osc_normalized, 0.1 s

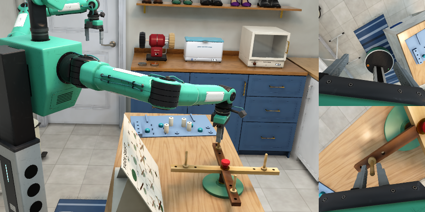R 426 -697 145, 0 0 -100, -98 -21 0, 23. L 568 251 431, 0 0 -100, 0 -100 0, 110. Base. Camera -814 -1265 818, 75 55 -37, 60 -80 4

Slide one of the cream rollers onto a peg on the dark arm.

[0.039, 0.060, 0.107, 0.000, 0.000, 0.000, 0.58, 0.000, 0.000, 0.000, 0.000, 0.000, 0.000, -1.00, 0.000, 0.000, 0.000]
